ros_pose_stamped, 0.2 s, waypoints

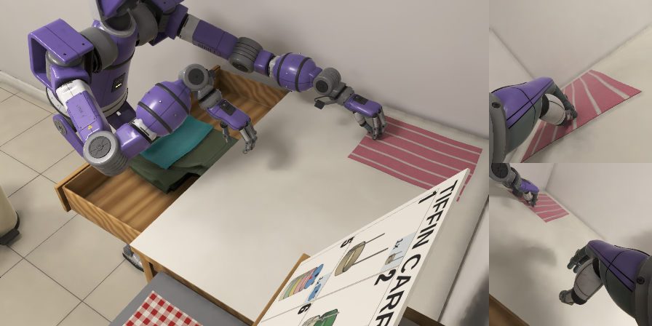R 551 -35 915, 7 1 -100, 99 14 7, 47, tips 15 16 124, 21 78 125, 4 78 125, -13 78 122. L 827 292 831, 46 0 -89, -89 0 -46, 0, tips 12 -52 121, 20 -48 124, 4 -53 125, -12 -47 122. Base. Camera 1135 -821 1744, -43 59 -68, 83 56 -3
right_pose: {position: {x: 0.5506, y: -0.0350, z: 0.9148}, orientation: {x: 0.656, y: 0.754, z: 0.027, w: 0.023}}
right_gripper: {position: 0.0475}
right_thumb: {thumb_x: 0.0145, thumb_y: 0.0158, thumb_z: 0.1241}
right_index: {index_x: 0.0214, index_y: 0.0781, index_z: 0.1254}
right_middle: {middle_x: 0.0037, middle_y: 0.0783, middle_z: 0.1254}
right_ring: {ring_x: -0.0127, ring_y: 0.0785, ring_z: 0.1216}
left_pose: {position: {x: 0.8265, y: 0.2921, z: 0.8315}, orientation: {x: -0.687, y: 0.687, z: -0.168, w: 0.166}}
left_gripper: {position: 0.0000}
left_thumb: {thumb_x: 0.0125, thumb_y: -0.0521, thumb_z: 0.1208}
left_index: {index_x: 0.0202, index_y: -0.0481, index_z: 0.1240}
left_middle: {middle_x: 0.0038, middle_y: -0.0528, middle_z: 0.1248}
left_ring: {ring_x: -0.0124, ring_y: -0.0470, ring_z: 0.1216}
base: {forward: 0.0000, left: 0.0000, turn_left: 0.000}

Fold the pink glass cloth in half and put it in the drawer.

right_pose: {position: {x: 0.5510, y: -0.0348, z: 0.9147}, orientation: {x: 0.656, y: 0.754, z: 0.027, w: 0.023}}
right_gripper: {position: 0.0476}
right_thumb: {thumb_x: 0.0147, thumb_y: 0.0159, thumb_z: 0.1241}
right_index: {index_x: 0.0213, index_y: 0.0777, index_z: 0.1254}
right_middle: {middle_x: 0.0038, middle_y: 0.0778, middle_z: 0.1253}
right_ring: {ring_x: -0.0126, ring_y: 0.0781, ring_z: 0.1216}
left_pose: {position: {x: 0.8183, y: 0.2891, z: 0.8284}, orientation: {x: -0.688, y: 0.689, z: -0.162, w: 0.160}}
left_thumb: {thumb_x: 0.0188, thumb_y: -0.0724, thumb_z: 0.1094}
left_index: {index_x: 0.0196, index_y: -0.0340, index_z: 0.1170}
left_middle: {middle_x: 0.0049, middle_y: -0.0437, middle_z: 0.1208}
left_ring: {ring_x: -0.0124, ring_y: -0.0469, ring_z: 0.1216}
base: {forward: -0.0001, left: 0.0000, turn_left: 0.000}
